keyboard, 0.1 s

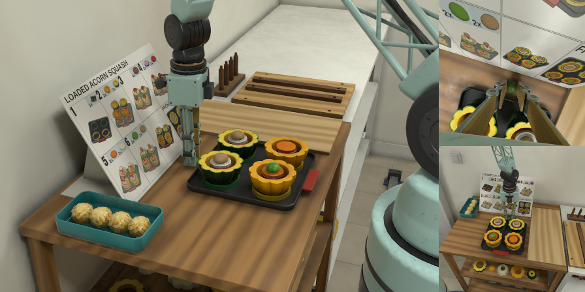R -76 686 1220, 0 100 0, 20 0 98, 29. Base. Camera 713, 0 48 88, 100 0 0

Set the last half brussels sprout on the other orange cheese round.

> r7 x1
